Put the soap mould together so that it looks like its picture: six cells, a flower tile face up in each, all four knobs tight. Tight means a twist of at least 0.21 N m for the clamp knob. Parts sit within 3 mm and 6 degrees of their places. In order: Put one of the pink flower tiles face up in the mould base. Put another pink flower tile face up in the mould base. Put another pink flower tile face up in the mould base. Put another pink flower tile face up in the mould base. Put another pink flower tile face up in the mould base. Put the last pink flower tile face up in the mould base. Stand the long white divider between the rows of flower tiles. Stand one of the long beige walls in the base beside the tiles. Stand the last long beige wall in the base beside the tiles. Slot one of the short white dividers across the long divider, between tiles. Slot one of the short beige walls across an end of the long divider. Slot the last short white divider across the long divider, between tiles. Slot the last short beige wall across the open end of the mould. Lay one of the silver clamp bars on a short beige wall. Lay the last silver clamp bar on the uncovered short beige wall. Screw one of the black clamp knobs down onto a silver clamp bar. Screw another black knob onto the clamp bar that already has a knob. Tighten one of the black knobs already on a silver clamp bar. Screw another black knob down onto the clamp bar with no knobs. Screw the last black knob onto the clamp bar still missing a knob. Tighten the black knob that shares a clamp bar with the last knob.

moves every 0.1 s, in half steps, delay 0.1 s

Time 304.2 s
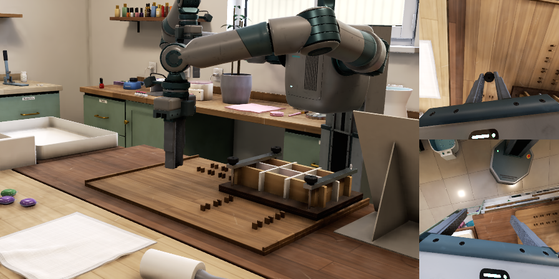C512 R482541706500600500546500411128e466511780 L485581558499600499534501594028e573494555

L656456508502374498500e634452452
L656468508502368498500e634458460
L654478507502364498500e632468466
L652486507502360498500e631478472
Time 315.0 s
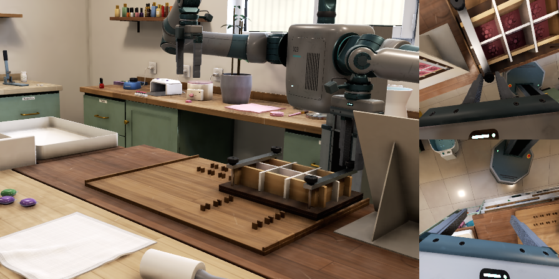C512 R482541706500600500546500411128e466511780 L592583560500600501428499569036e677524553

L501498504500346500500
L502498502500346500500e496502499
L502498502500346500500
L500498502500346500500
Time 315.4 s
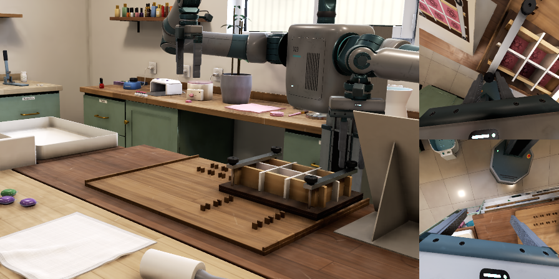C512 R482541706500600500546500411128e466511780 L592583560500600500400500502036e677523553

L500498502500346500500
L502498502500344500500
L502498502500370500500e494500499
L502498502500414500500
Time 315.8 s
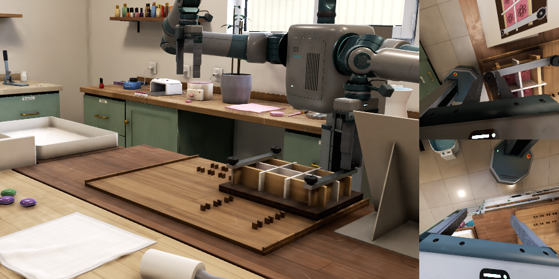C512 R482541706500600500546500411128e466511780 L592583560500600500440500420036e677523553

hold
hold
hold
hold
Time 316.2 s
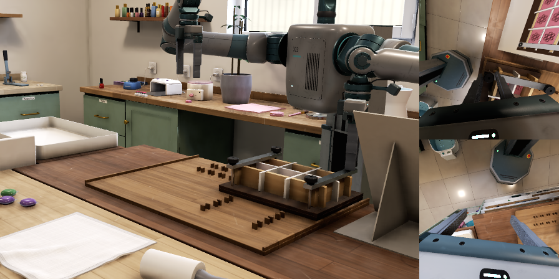C512 R483541706500600500546500411128e466511780 L592583560500600500463500407036e677524553

L502498502500500500464
hold
hold
hold
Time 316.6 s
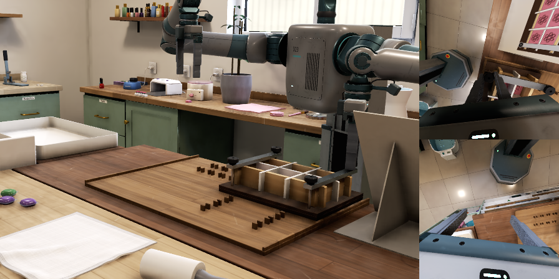C512 R482541706500600500546500411128e466511780 L592583560500600500463500407029e677524553

L502496502
hold
L502494502500508500500
L502494502500548500500
L502494502500594500500
L502494502500630500500
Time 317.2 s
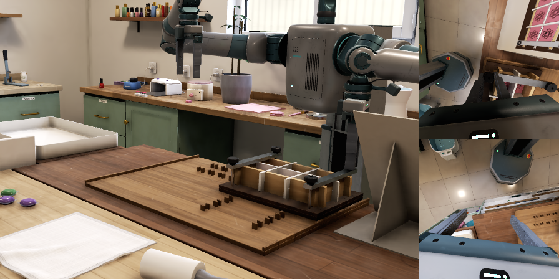C512 R482541706500600500546500411128e466511780 L592583560500600500446500416029e677524553

L502494502500646500500e497496497
L502494502500652500500
L502494502500654500500
L502494502500654500500e492500498
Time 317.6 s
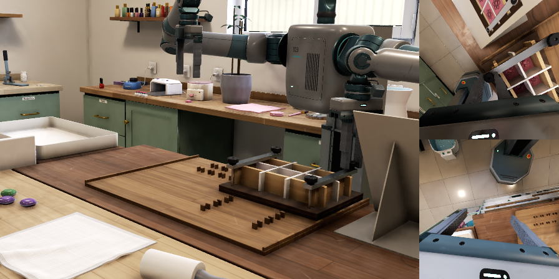C512 R482541706500600500546500411128e466511780 L592583560500600500402500481029e677523553

L502494502500654500500
L502494502500654500500
L502494502500654502500
L502494502500654502500e496498499
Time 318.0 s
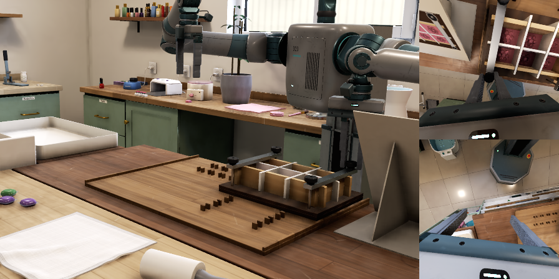C512 R482541706500600500546500411128e466511780 L592583560500600500420500560029e676523553

L502494502500654502500
L502494502500656500500
L502494502500656500500e498500498
L502494502500654500500
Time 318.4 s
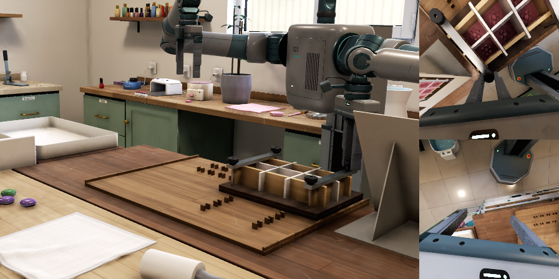C512 R482541706500600500546500411128e466511780 L592583560500600500492500600029e676523553

L502494502500654500500
L502494502500654500500
L502494502500654500500e496500499
L502494502500654500500
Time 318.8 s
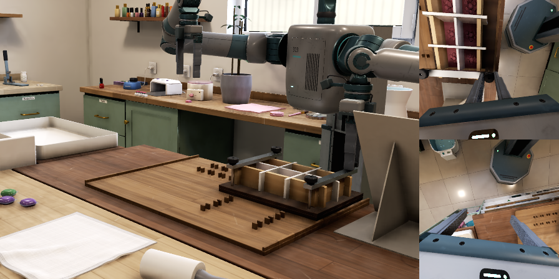C512 R482541706500600500546500411128e466511780 L592583560500600500569500572029e676523553

L502494502500654500500
L502494502500656500500
L502494502500656500500e494500499
L502494502500656500500
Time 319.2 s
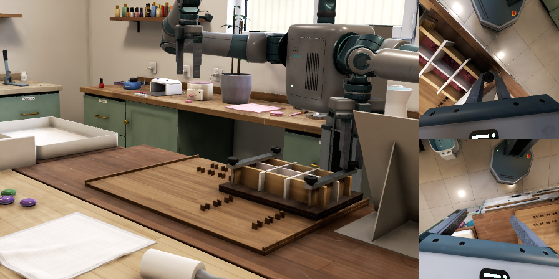C512 R482541706500600500546500411128e466511780 L592583560500600500600500496029e676523553

L502494502500654500500
L502494502500654500500
L502494502500654500500e498496498
L502494502500654500500
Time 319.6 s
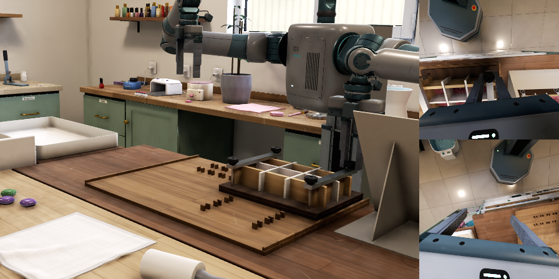C512 R482541706500600500546500411128e466511780 L592583560500600500564500423029e677523553

L502494502500646500500
L502494502500608500500
L502494502500562500500
hold
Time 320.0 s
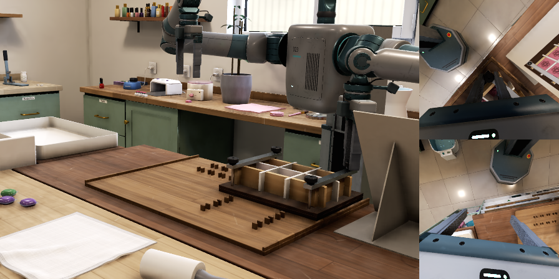C512 R482541706500600500546500411128e466511780 L592583560500600500504500400029e677523553

L502494502500508500500
hold
hold
hold
L502494502500500500515
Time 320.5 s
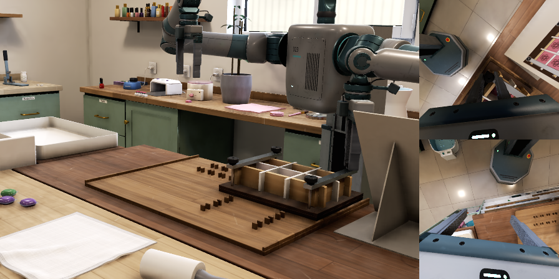C512 R482541706500600500546500411128e466511780 L592583560500600500500500400029e677523553

L502494502500500500507
hold
hold
L502498502500474500500e494504499
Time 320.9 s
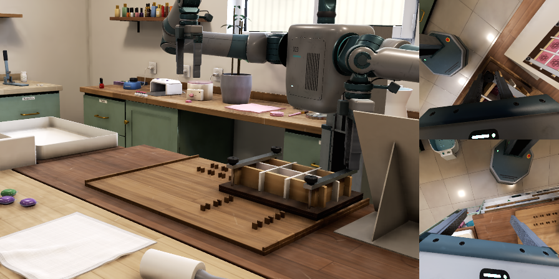C512 R483541706500600500546500411128e466511780 L592583560500600500500500400036e677523553

L502498502500430500500
L502498502500388500500
L501498504500360500500
L501498504500350500500e492500498
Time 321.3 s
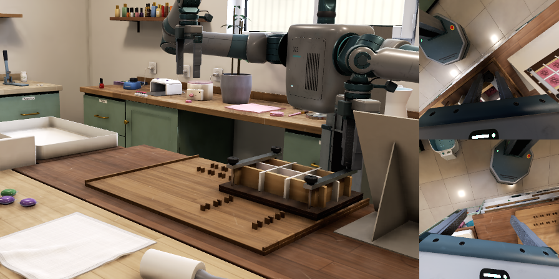C512 R483541706500600500546500411128e466511780 L592583560500600500546500411036e677523553

L500498502500346500500
L500498502500346500500
L500498502500346500500
L502498502500346500500e500500498
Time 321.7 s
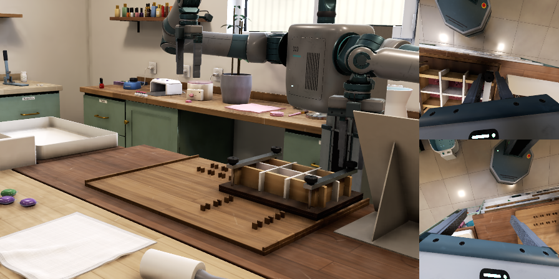C512 R482541706500600500546500411128e466511780 L592583560500600500594500465036e676523553

L502496502500346500500
L502498502500346500500
L502498502500346500500
L502498502500346500500e500502500
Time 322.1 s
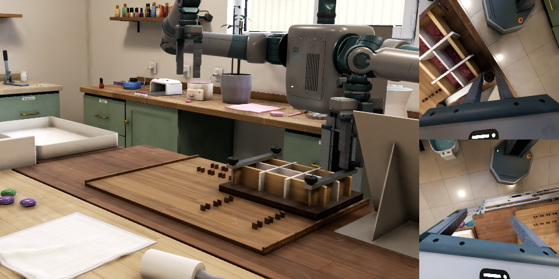C512 R483541706500600500546500411128e466511780 L592583560500600500583500556036e676523553

L502498502500346502500
L502498502500346502500
L502498502500346500500
L500496502500346500500e497496497
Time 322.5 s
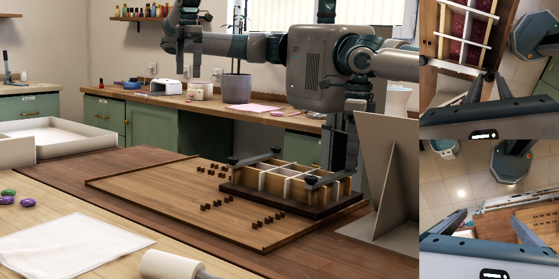C512 R483541706500600500546500411128e466511780 L592583560500600500514500599036e677523553

L500496502500346500500
L500496502500346500500
L502498502500346500500e498502500
L501498504500346500500
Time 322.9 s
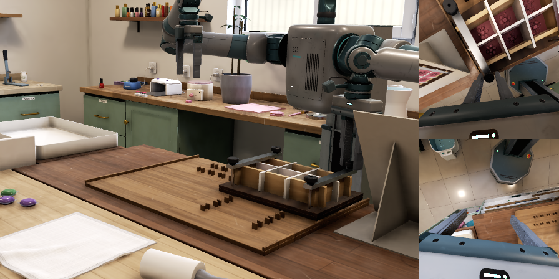C512 R482541706500600500546500411128e466511780 L592583560500600500435500576036e676523553

L502498502500346500500
L502498502500346500500
L502498502500346500500e496500499
L502498502500346500500
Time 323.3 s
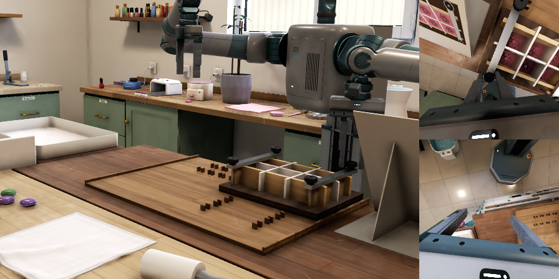C512 R483541706500600500546500411128e466511780 L592583560500600500401500513036e677523553

L502498502500346500500
L502498502500346498500
L502498502500344498500e493498496
L500498502500370500500
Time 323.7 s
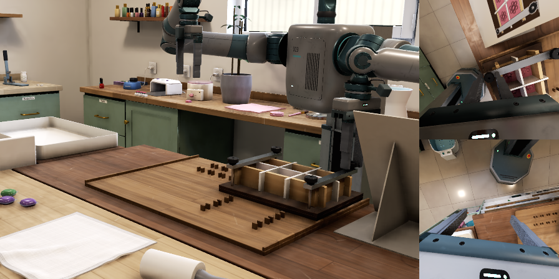C512 R483541706500600500546500411128e466511780 L592583560500600500432500427036e676523553

L500496502500414500500
hold
hold
L502498502
